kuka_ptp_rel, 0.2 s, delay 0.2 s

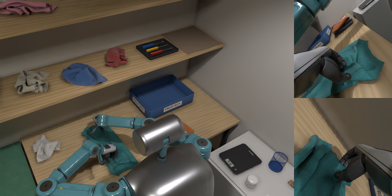R joints 97 -20 -93 27 45 -65 55, 707 49 30, 13 -21 -97, 99 2 13, 31, tips 15 24 124, 21 70 125, 4 70 125. L joints 86 54 -79 124 86 -53 -7, 433 100 37, 0 -7 -100, -27 96 -7, 27, tips 15 -26 125, 21 -68 125, 4 -68 125. Torso joints 209. Base. Camera -444 472 1311, 63 -43 -65, -53 -84 4

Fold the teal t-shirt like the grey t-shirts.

R: PTP_REL {A1 -0.19, A2 -0.78, A3 1.05, A4 -2.22, A5 0.46, A6 2.32, A7 -0.29}
R: GRIP(31.3)
L: PTP_REL {A1 0.18, A2 1.28, A3 0.26, A4 0.21, A5 0.89, A6 -0.89, A7 -1.18}
L: GRIP(27.1)
